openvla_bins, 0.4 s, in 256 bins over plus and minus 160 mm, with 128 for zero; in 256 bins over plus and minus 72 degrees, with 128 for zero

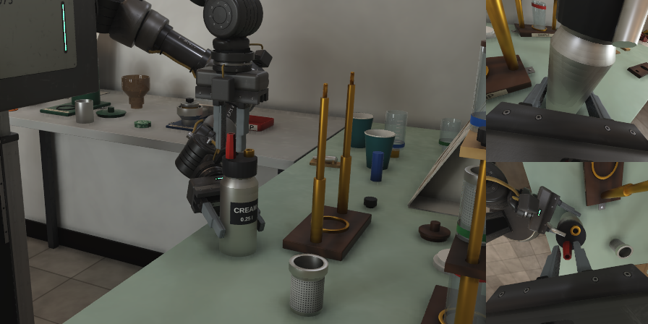R -20 -33 990, -3 96 29, 92 14 -38, 26. L -6 112 1037, 40 58 -71, -90 11 -42, 66. Camera 454, 2 -96 -29

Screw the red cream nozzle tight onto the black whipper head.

128 128 128 129 95 118 0 128 128 128 128 128 128 129
